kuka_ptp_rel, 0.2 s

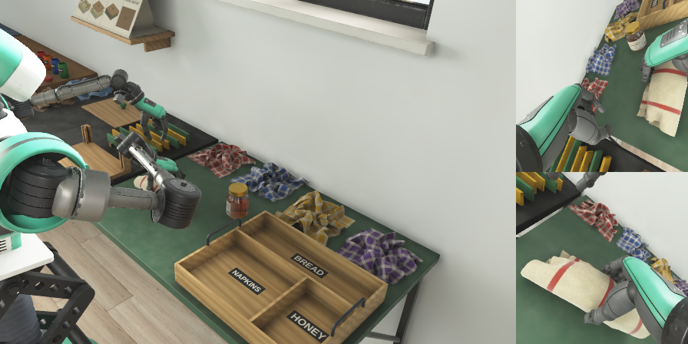R joints 73 21 -85 103 30 -86 83, 496 30 57, 1 0 -100, 100 -4 1, 79, tips 16 -3 125, 21 99 126, 4 82 126, -13 85 121, -27 90 109. L joints 65 49 -50 94 76 -68 -10, 577 180 151, 0 0 -100, -71 70 0, 15, tips 16 -26 125, 15 -68 125, 6 -44 74, -10 -40 66, -22 -39 60. Torso joints 237. Base. Camera -212 -1034 888, 62 58 -52, 70 -71 5

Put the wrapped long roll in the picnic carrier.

R: PTP_REL {A1 1.20, A2 1.28, A3 1.14, A4 1.66, A5 1.69, A6 -0.59, A7 -1.36}
R: GRIP(63.5)
L: PTP_REL {A1 -0.05, A2 -0.01, A3 -0.03, A4 -0.01, A5 -0.03, A6 0.05, A7 0.00}
